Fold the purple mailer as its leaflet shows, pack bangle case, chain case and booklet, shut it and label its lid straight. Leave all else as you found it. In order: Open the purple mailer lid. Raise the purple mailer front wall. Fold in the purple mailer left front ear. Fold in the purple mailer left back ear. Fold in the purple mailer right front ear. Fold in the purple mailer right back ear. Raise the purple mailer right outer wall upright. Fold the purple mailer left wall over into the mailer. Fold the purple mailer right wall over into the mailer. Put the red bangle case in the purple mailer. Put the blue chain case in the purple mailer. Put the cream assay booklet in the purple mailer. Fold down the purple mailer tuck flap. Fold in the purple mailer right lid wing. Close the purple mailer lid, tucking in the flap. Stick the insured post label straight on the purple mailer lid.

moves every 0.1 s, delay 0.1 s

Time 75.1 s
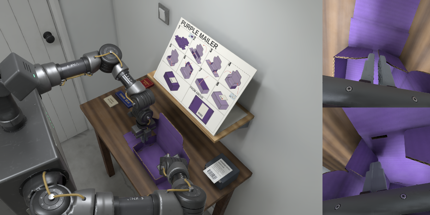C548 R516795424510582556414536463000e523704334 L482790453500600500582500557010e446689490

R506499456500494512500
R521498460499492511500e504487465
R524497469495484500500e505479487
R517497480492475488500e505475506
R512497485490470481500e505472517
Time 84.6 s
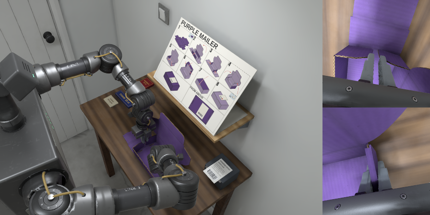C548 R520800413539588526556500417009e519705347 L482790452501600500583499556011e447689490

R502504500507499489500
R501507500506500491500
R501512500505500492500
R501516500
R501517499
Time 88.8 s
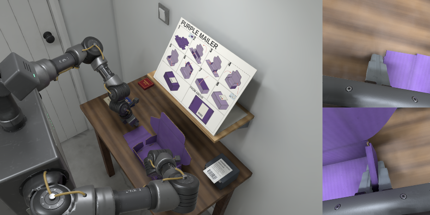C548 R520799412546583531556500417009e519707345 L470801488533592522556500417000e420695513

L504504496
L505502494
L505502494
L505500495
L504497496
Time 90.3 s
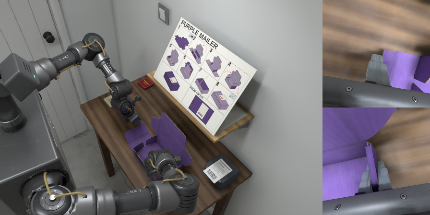C548 R520799412546583531555500417009e519707345 L473791483535592518556495417000e423690512

L491528513483500488500
R501504502 L497517505489501492500
L500505501496501496500
hold
hold
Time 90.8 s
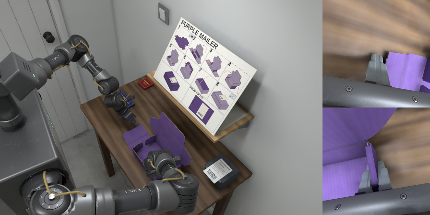C548 R520799412546583531556500417009e519707345 L470800487547588501554473420000e401699522

hold
L501501500
L502501498
L504503493
L505502490499499500500
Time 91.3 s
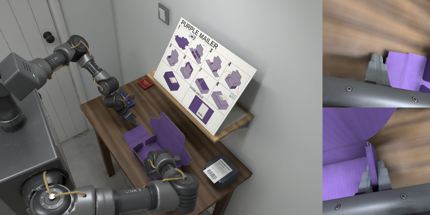C548 R520799412546583531556500417009e519707345 L470800487547588501553472420000e401699522

L505495491497499497500
L505485493494498493500
L507477489490499489500
L510473486488499487500
L512472484488498487500
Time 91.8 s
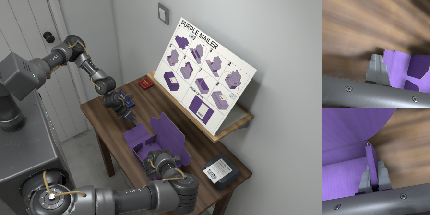C548 R520799412546583531556500417009e519707345 L472794482556582494551459425000e397699523

L513473483490497488500e487500503
L514475481495498492500
L515476480500498495500
L518477477505497497500
L519479476508496499510
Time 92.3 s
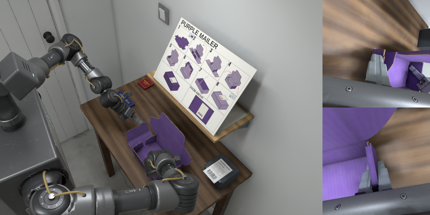C548 R520799412546583531556500417009e519707345 L478780473569572489547445431000e393699524

L519484476511496500500
L518491477512497501535
L516498478511498501500e552494476
L515503481510498502537
L512508485509499503500
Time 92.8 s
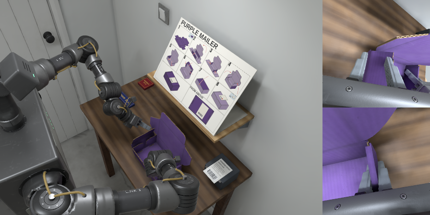C548 R520799412546583531556500417009e519707345 L487775461569572506551458425042e415696516

L511512487507500503521
L509517489503500503500
L509520489501500503500
L508521490500501503500
L506519491501501504500
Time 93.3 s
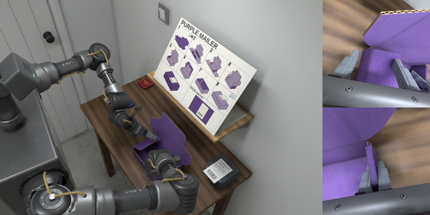C548 R520799412546583531556500417009e519707345 L492782455565575512553466422070e430699506

L504516495502501505500
L502515496504501507497
L503516496505501508500
L504518495506501509494
L503518498507501510500e521503474
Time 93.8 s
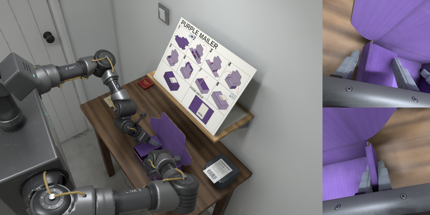C548 R520799412546583531556500417009e519707345 L493790452557580515555476420064e436703498

L500516501507501511493
L498515504507500511500
L497514505506500510487
L497512506505500509500
L497509506504500507460
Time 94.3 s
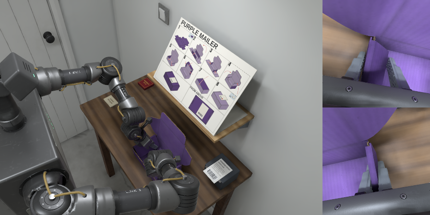C548 R520799412546583531556500417009e519707345 L493798453543587524556495418044e444705488

L498507505503500503460
L498505505501500501490
L498504504500500500490
L500504501500500500495
L500502502501500500481
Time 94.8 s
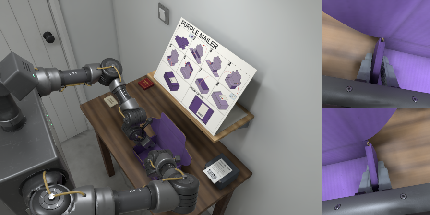C548 R520799412546583531556499417009e519707345 L491800455539588526556499417015e445705487

L501500501500500500500
hold
L501501500
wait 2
L501500499502500496508
L500499498505499493500
L500502498507499490500
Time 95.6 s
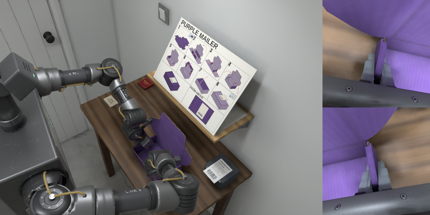C548 R520799412547583531556499417009e519707345 L491800455540588527556500417009e445706487

L501507498506500490500
L501512498
L500517498503500494500
L500517498
L500515498
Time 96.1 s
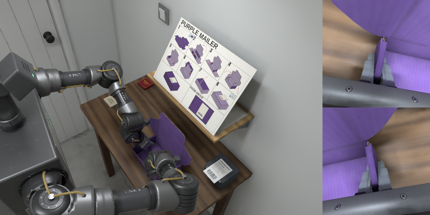C548 R520799412546583531557499418009e519706345 L491800456545583532557500418010e445708485

L499510498504500495500
L499504498503500496514
L500499498
L500491498502500497500
L497470496501501498500e509478499
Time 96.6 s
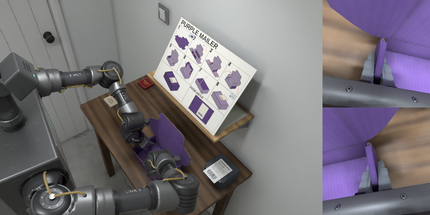C548 R520799412546583531557499418009e519707345 L491799455545584532557500418012e445708485

L491452498499500500517e517449495
L474451506497500505500e513433505
L457464514494500510500e494445521
L448479520493500512500
L451489519493499511500
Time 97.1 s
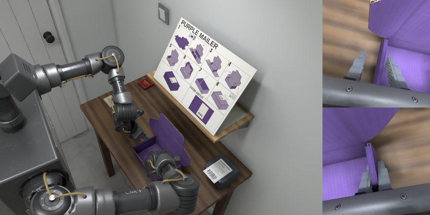C548 R520799412546583531556500417009e519707345 L480781456540587527557500418041e448686488

L468496513495499507500
hold
L500500500500500502500
hold
hold
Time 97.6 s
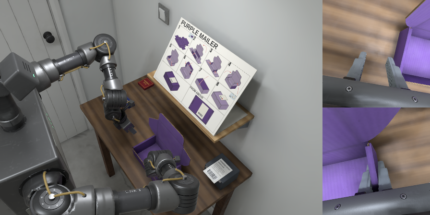C548 R520799412546583531557500418009e519707345 L467778461531593521557500418041e441682498

L500501501
L500501501
hold
L500501502
hold
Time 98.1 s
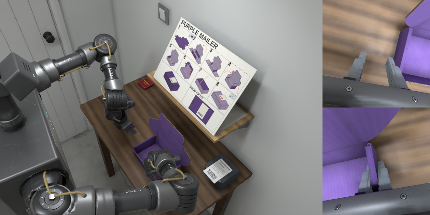C548 R520799412546583531556500417009e519707345 L467777461531593522557500418041e441682498

L500501501
hold
hold
hold
L508496504498511493500
L515491506497521486500
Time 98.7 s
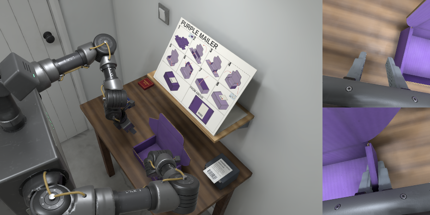C548 R520799412546583531556500417009e519707345 L467777461531593521556500417041e441682498

L517488510497525483500
L516488509497524483500
L516487508498524483500
L517485508498525483500e423523531
L518484509497526482500e430517523
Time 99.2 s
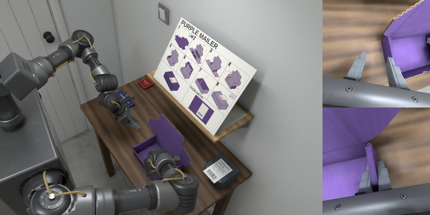C548 R520799412546583531556499417009e519707345 L475772465559580498515486402041e410691520

L518483509496528480500e441513515
L517482509496531478500e455511508
L518481507497531477500e470506505
L519484503497527480500e490504501
L521491496497521485494e509506497
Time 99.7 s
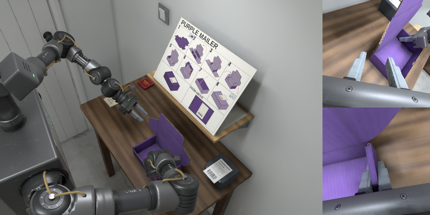C548 R520799412546583531556499417009e519707344 L482764468572559463465484407041e385697526

L524503488498512491500
L524513484499504497478
L521514485
L514509491500499500480
L507504496
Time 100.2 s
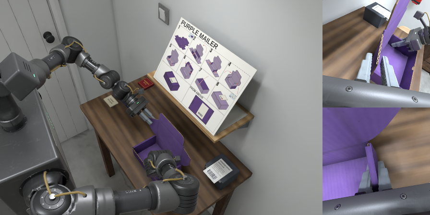C548 R520799412546583531556500417009e519707345 L494766463571547447446488417012e394702523

hold
hold
hold
hold
L501502498500497501500
L500501496501485502500
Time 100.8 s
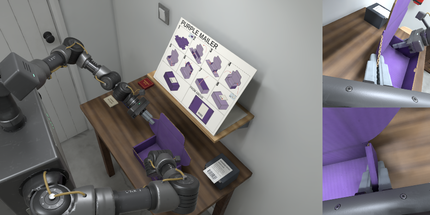C548 R520799412546583531556499417009e519707345 L494766462572547449447489416002e395703523

L499501493502472503500
L499501491503464503500
L500500491503461503500e522530482
L500500492502465503500
L501501494501476503500
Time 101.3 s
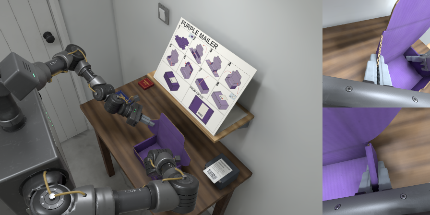C548 R520800412546584530555499416009e519707345 L494766460586551491493494400002e397713519

L502501496500484502500
L501501496500486502500
L501502495500486502500e538499481
L501503494500487502500e562474477
Re500500501 L500503494500487502500e574454470
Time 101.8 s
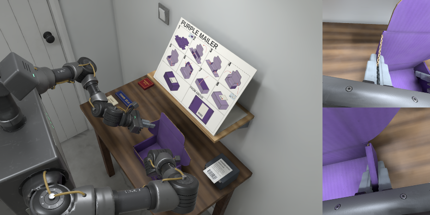C548 R520799412546583530555500416009e519707345 L494766458582553521527496404002e412721509

L499502496501487502500e565455466
L499502496501483503500e545476467
L501502495502473503500e530505463
L503502494503463504500e518531461
L502502495502468503500e506537470
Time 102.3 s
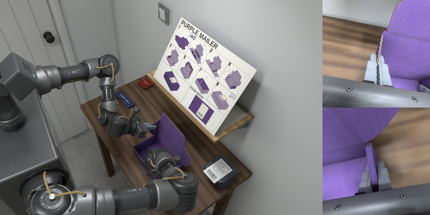C548 R520800412546584530555500416009e519707346 L495766456571553547555500417002e442704492

L500501498500484502500e498523488
L499501503498508501500e483507519
L497501506496530499500
L495502508495541498500
L496502507496539497500
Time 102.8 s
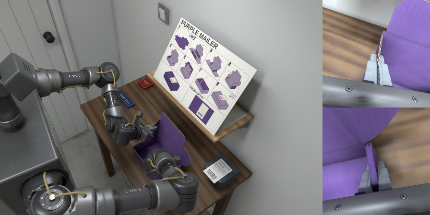C548 R520800412546583530555500417009e519706346 L496766456565554553563501422002e438711493

R502503501503499496515 L499501506497536497524
R501501500 L500502506497534497500e425502546
R500497499502499497500 L499501506496532498534e445486534
R498485498501499498500 L490494508497525499500
R496467497500499500516 L474484508498516500540
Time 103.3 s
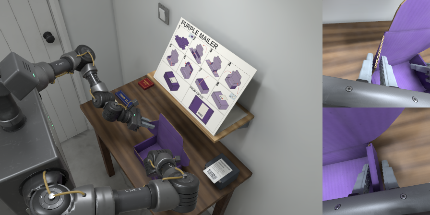C548 R520799412546583531556500417024e519706345 L494766459585552499503493400022e406707517

R497454497501501504500 L467482515499508500540
R499452495501503509500 L471488526500502500540
R501461495503507519500 L483500541499495504534
R502472496505511529500e510476466 L493512555499489510500e484477507
R502480497506513535500 L499518562499486513500e493475505
